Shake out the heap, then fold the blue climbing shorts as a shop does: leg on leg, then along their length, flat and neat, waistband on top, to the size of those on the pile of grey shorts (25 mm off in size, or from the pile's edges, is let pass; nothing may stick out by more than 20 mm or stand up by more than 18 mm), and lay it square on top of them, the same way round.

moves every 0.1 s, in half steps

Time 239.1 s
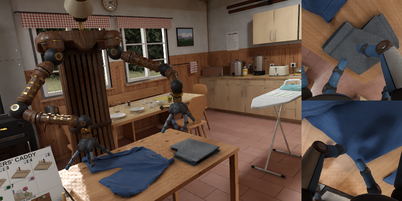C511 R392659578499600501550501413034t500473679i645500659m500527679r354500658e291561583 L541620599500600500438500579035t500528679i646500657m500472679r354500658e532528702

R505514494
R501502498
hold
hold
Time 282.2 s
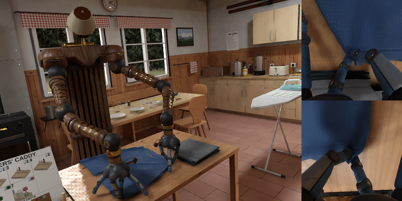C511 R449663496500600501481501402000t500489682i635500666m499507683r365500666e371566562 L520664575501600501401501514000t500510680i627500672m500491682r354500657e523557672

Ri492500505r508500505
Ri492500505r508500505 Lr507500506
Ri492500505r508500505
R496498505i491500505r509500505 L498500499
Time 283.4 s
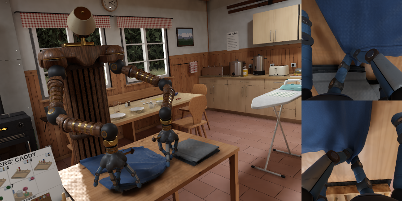C511 R446651501500600500481500402000t500489682i616500677m500507683r384500677e358569559 L518656577500600499401501514000t500510680i623500675m500491682r370500669e527555677

R487462518500498500500 L489476508r508500505e506486501
R487464518 L490476511500502500500r508500504
R485464517502498501500e486492491 L490476513500502500500r508500504
R486464520502498501500e486488491 L490476513500502500500r508500504
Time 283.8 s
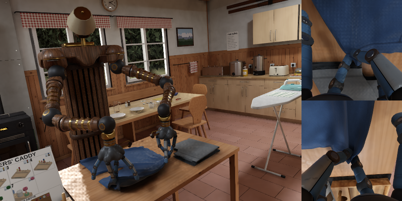C511 R443643505500600500482500402000t500489682i616500677m499507683r384500677e352570558 L516651579500600498401500516000t500510680i623500675m500491682r379500674e529552680

R486464520500498500500 L490478513500502500500
R485464522 L490478513500502500500
R483466521502498501500 L490476513500502500500
R483466521502496501500 L489476515502502501500
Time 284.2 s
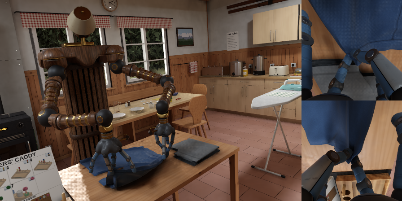C511 R440636509500600499484499401000t500489682i616500677m499507683r384500677e346570557 L514647581500600498402500518000t500510680i623500675m500491682r384500677e531550683

R483466521 L488478516502502501500
R485468522 L489482515500502500500
R487474518 L490484511500502500500
R491482514502498501500 L494488508
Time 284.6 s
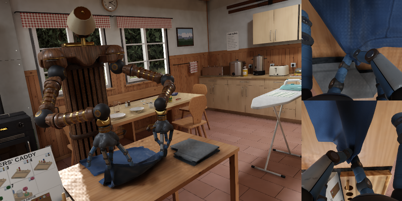C511 R437629513500600500485500401000t500489682i616500677m499507683r384500677e342571557 L512643584500600498402500519000t500510680i623500675m500491682r384500677e532548685

R494492508 L496494505
R496498503500500500500
hold
hold
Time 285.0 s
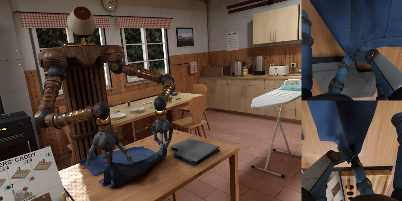C511 R437628514500600500485500401000t500489682i616500677m499507683r384500677e341571557 L512642584500600499402500519000t500510680i623500675m500491682r384500677e532548685

hold
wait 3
R490478511500498500500 L494486508500504500500
R483460523500496500500e486490493 L488476516500506500500e505486503
R477454529500494500500e480488491 L484472519500506500500e507482503
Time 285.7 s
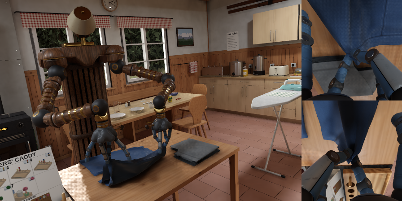C511 R434623517500600500488500401000t500489682i616500677m499507683r384500677e339571556 L510639586500600499402500522000t500510680i623500675m500491682r384500677e533546687

R478458532500494500500e479482488 L483474521500504500500
R478462532502494501500e475472482 L483476521502504501500
R478464532502494501500e473464478 L484478519503506499500
R476466531502494501500e470460479 L484480519501506498500
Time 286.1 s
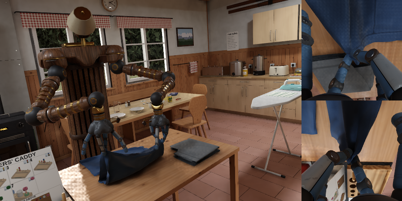C511 R430615524500600499492499400000t500489682i616500677m499508683r384500677e332566553 L507634590500600499403500526000t500510680i623500675m500491682r384500677e535543689

R473466534502494501500e469460481 L483480521500506500500
R472468535502496501500e469458481 L482482525502506501500
R474472536502496501500e471458482 L484484525502506501500
R474474536502494501500e470458484 L483486523500506500500
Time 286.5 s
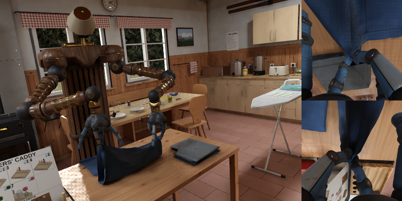C511 R424609531500600499496499400000t500489682i616500677m499508683r384500677e323557549 L503631595500600499405500530000t500510680i623500675m500491682r384500677e536541693

R473478538502494501500e469456485 L482488525500506500500
R470480539502490501500e468456487 L481490526502508501500
R470480541502486501500e472472493 L481490526502512501500
R467480542502486501500e470480497 L480492528500514500500
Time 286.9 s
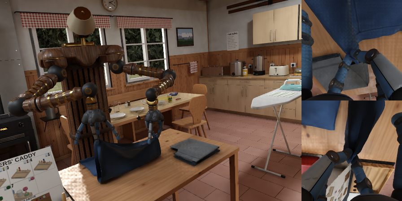C511 R418605540500600499504499400000t500489682i616500677m499508683r384500677e315549547 L499629601500600500407500537000t500510680i623500675m499491682r384500677e538540696

R465482545503486499500e466460493 L479492530500514500500
R465484545502486501500e468462494 L479492530500516500500
R465486545502486501500e473484501 L477494529500516500500
R467490546502484501500 L477496529502514501500
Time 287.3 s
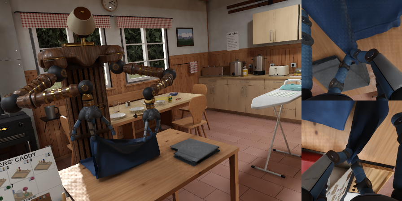C511 R410602550500600500515500401000t500489682i616500677m499508683r384500677e307543546 L495628607500600499412500548000t500509680i623500675m499491682r384500677e539539700

R466494544502484501500 L480496528502514501500
R470500541500484500500 L483498527498516499500
R470508539498482499500 L481502526497520496500
R471518542498480499500e476506509 L481506526497522496500
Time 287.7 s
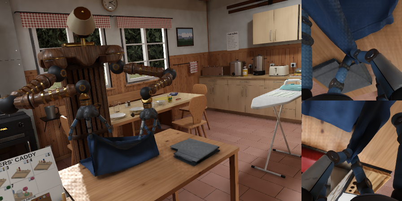C511 R404603559501600499529498404000t500489682i616500677m499508683r384500677e301544548 L491628613501600498420502560000t500509680i623500675m499491682r384500677e539538703

R470526541498480499500 L482508525497520496500
R471530537496480498500 L484510524497520496500
R471536537496480498500 L484512525499520497500
R471540537497480501500 L484514524497520496500e502494505
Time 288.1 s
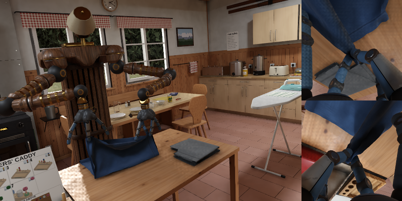C511 R398611567502600496543496410000t500489682i616500677m499508683r384500677e294547552 L487631618503600496430505571000t500509680i623500675m499491682r384500677e540538706

R473540538497480501500 L483514523496520498500
R473538538496480498500 L484514524496520498500
R472538535496482498500 L484516525497520496500
R474536536498486499500e479508512 L482516525497518496500
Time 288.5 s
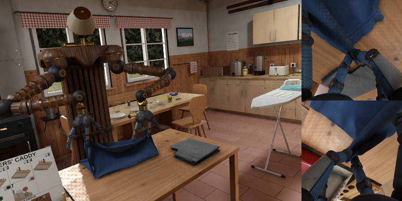C511 R392620574504600494556493417000t500489682i616500677m499508683r384500677e288551555 L484635622505600493442509581000t500509680i623500675m499491682r384500677e540538709

R473536538498488499500 L483516523495516496500
R472536535498488499500 L485518522496516494500
R472538535499490502500 L484518524496516494500
R473538538499490502500 L484520524496516494500
